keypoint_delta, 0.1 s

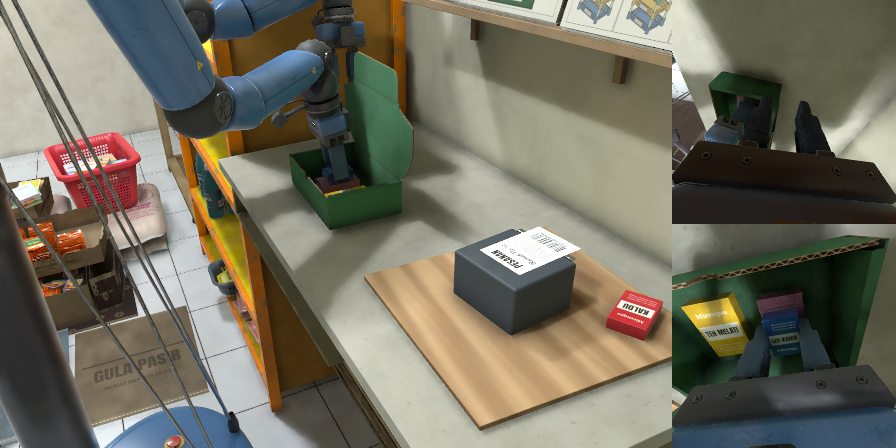R -30 486 1106, 13 99 4, -35 1 94, 36. L -6 359 1268, 2 97 -22, 93 7 36, 31. Base. Camera 1401, -3 48 87, 100 6 0

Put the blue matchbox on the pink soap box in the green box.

R500507498499500507502499498 L500500499 B500500500
